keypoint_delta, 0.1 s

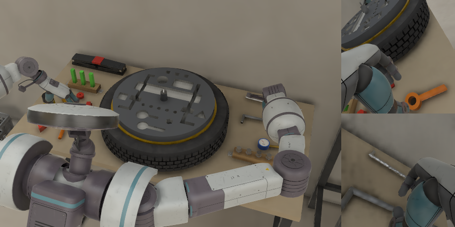R 443 1311 1339, 0 100 -1, 40 1 92, 13, tips 24 34 134, 26 81 135, 8 54 93. L -478 1264 1323, 0 100 0, -100 0 3, 53, tips 22 -22 153, 30 -95 155, 6 -96 155. Base. Camera 1359, 0 70 72, 100 0 0

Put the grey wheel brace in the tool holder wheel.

R500515501502501505499500497t500501498i500497499m500500498 L497537495495500504505500493t500504500i500498500m500500500 B500500500
